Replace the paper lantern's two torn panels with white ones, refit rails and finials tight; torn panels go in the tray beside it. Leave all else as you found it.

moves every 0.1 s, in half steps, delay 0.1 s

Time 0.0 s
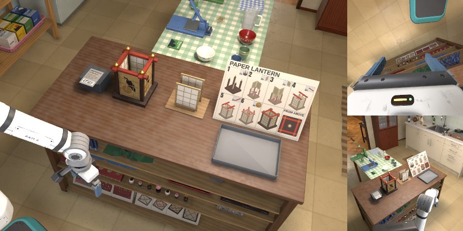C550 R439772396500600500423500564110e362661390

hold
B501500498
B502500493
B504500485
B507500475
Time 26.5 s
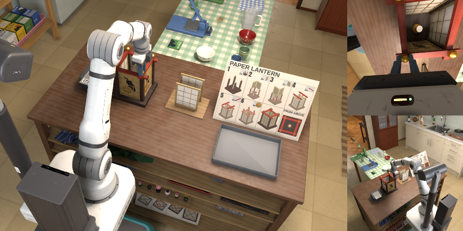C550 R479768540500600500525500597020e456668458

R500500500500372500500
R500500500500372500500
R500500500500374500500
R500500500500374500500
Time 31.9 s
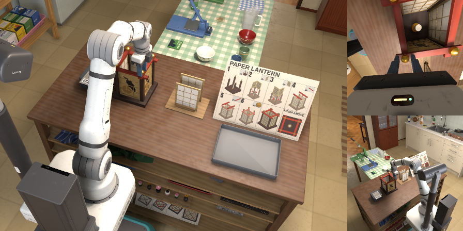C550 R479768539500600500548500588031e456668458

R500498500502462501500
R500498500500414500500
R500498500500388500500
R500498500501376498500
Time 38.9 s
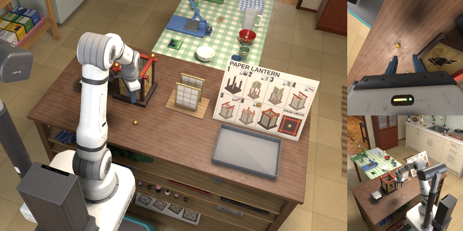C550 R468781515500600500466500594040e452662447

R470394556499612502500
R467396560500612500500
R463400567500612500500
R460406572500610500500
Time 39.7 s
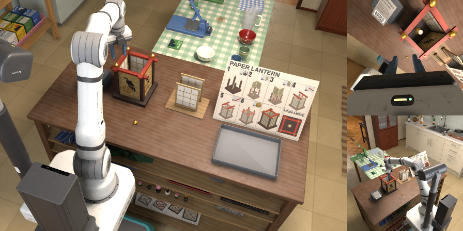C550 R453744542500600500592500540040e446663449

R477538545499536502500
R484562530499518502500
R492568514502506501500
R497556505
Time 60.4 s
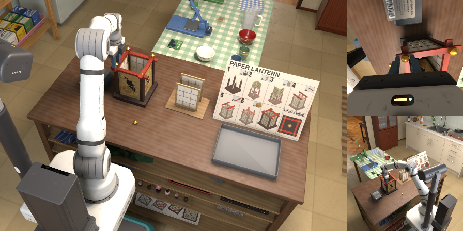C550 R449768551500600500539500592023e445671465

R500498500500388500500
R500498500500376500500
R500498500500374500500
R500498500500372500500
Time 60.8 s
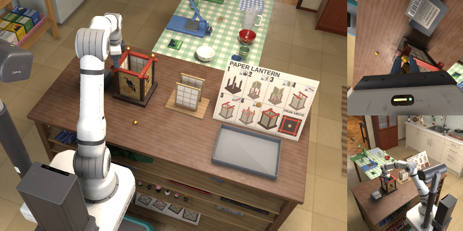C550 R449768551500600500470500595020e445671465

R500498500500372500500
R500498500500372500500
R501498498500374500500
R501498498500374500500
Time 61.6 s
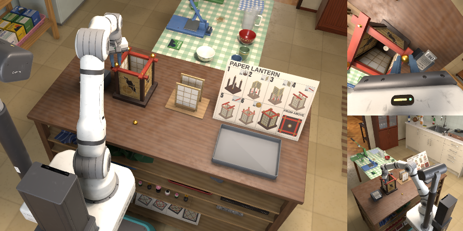C550 R449768551500600500412500452020e445671465

R501498498500372500500
R501498498500374500500
R500498500500374500500
R500498500500372500500
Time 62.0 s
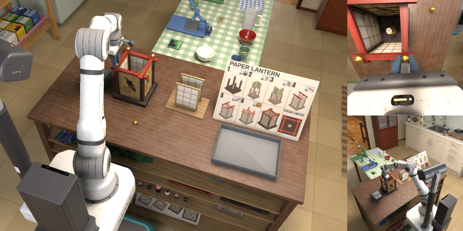C550 R449768551500600500482500402020e445671465

R500498500500372500500
R500498500500374500500
R500496500500378500500
R500494500500396500500
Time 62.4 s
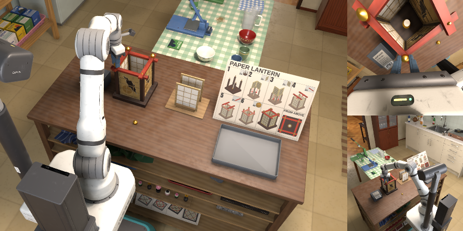C550 R449768551500600500565500424020e445671465

R500494500500420500500
R500496500500454500500
hold
hold
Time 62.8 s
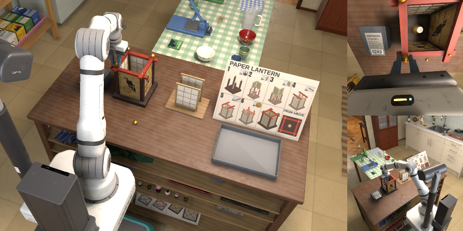C550 R449767551500600500596500472020e445671464

hold
R501482498
R500462496500504500500
R503448480500522500500
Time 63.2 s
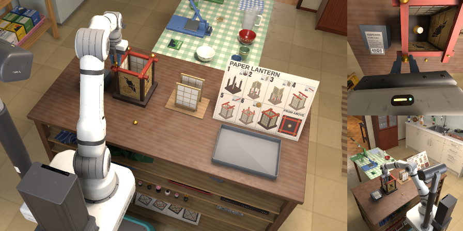C550 R449765551500600500596500473020e445671464

R506452464500544500500
R509476444500572500500
R511502429500594500500
R511528422500608500500
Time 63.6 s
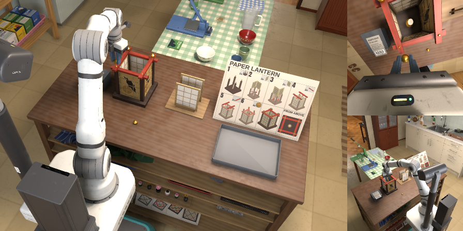C550 R450758542500600500580500440020e445666456

R513542423500614500500
R513552426499616502500
R510558431499618502500
R510562435498618499500
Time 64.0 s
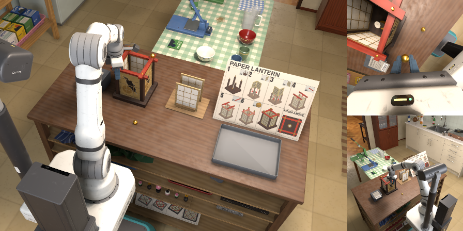C550 R453766527499600500513500401020e445662446

R509566440498616499500
R510568443500616500500
R508572446500618500500
R506574452500618500500
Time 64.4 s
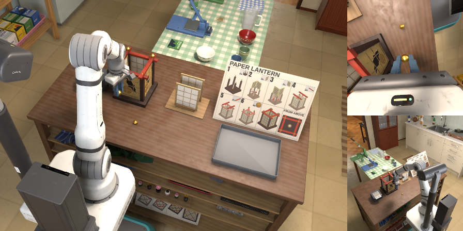C550 R455780515500600500436500423020e446661443

R506578457500618500500
R507580462500618500500
R507584466500612500500
R504594474500590500500
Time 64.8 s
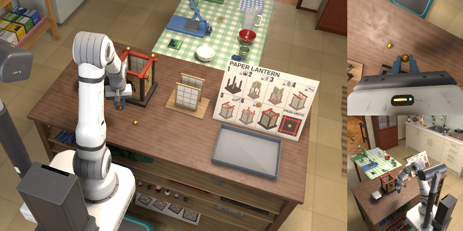C550 R456796506500600500400500495020e448663448

R502600482500562500500
R502590489500532500500
R500568496
R501542498
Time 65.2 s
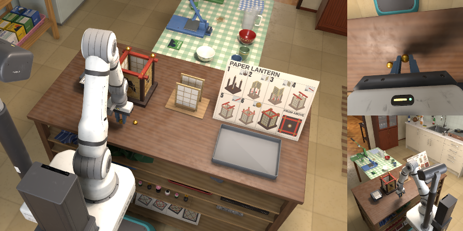C550 R457815503500600499405501533020e450670463

R500524500
R500510500
hold
hold
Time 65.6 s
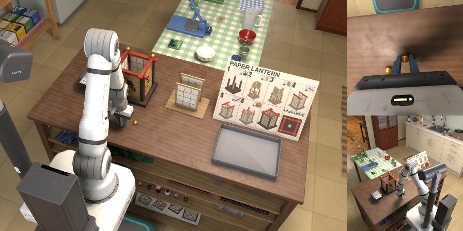C550 R457820503500600500405500532020e451674468

R500500500
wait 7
R500500500500500500520
hold
hold
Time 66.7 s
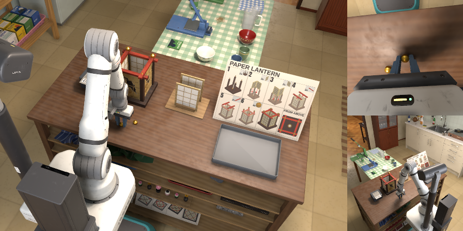C550 R457820503500600500405500532027e451674468

hold
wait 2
R500496500
R500480500
R500460500500504500500
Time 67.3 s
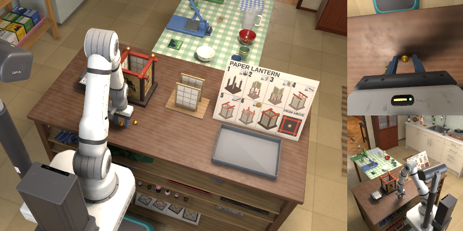C550 R457819503500600500405500532040e451674468

R501428503502516501500
R504402509500536500500
R511384521500570500500
R517378534500598500500
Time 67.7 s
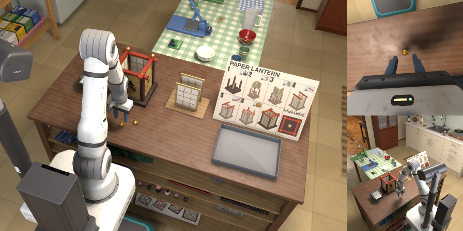C550 R457806504500600500410500543040e449667457

R526380549500612500500
R531384560500614500500
R535392569499616502500
R540396576500616500500
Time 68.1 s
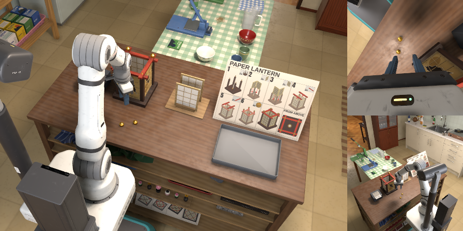C550 R461782513500600500461500592040e449661444

R544404584500616500500
R547410591500616500500
R550420597500616500500
R551426603500616500500
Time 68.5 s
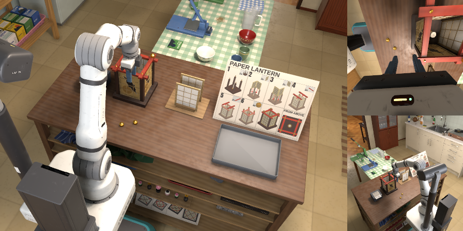C550 R470762529500600500539500592040e451662447

R553436608500614500500
R555448612501612498500
R558466614501604498500
R558486611503588499500
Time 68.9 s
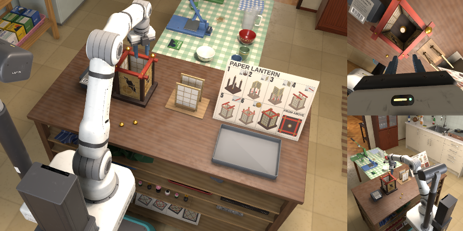C550 R480748550500600499593500536040e456670461

R547516591502556501500
R534542566500526500500
R518558535500508500500
R508558514
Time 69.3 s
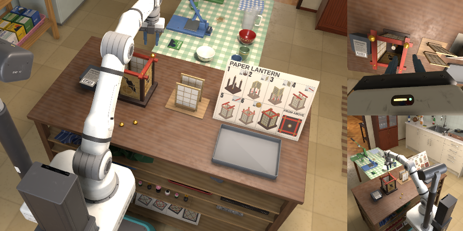C550 R489749568500600499600500494040e463684478

R501540503
R500522500
R499510502
R500504500
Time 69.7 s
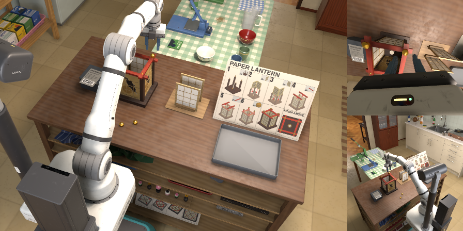C550 R490758570500600500600500493040e463687481

hold
hold
R501514498
R501530498
R503540499
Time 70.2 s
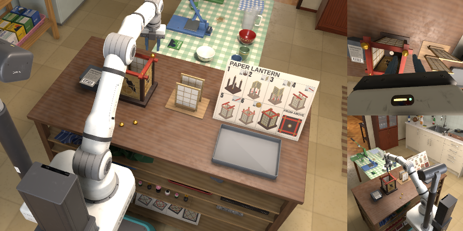C550 R490759570500600500600500493040e463687481

R502540501
R500532500
R498518499
R500506500
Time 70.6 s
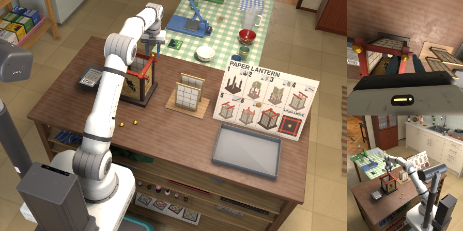C550 R491767570500600499600500493040e464689482

hold
R500500500501500498460
hold
hold
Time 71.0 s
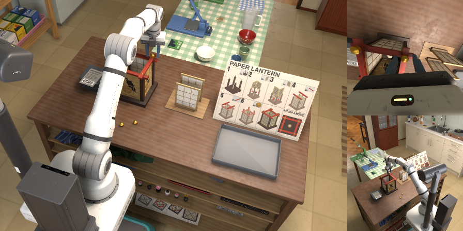C550 R491768570500600500600500493040e464689482

hold
hold
hold
hold
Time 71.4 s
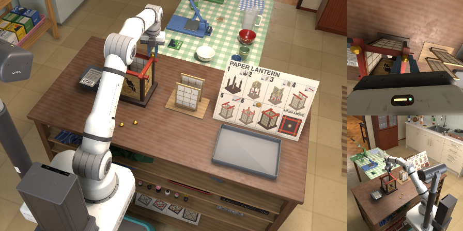C550 R490768570500600500600500493020e464688482

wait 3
R501500498
hold
hold
R501500498500472500500
R503500499500440500500
R501500498500406500500
R501500498500386500500
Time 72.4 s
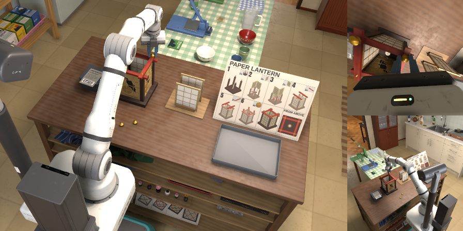C550 R491768570500600500598500519020e464688482

R501500498498374499500
R501500498498372499500
R501500498498372499500
R501500498498374499500
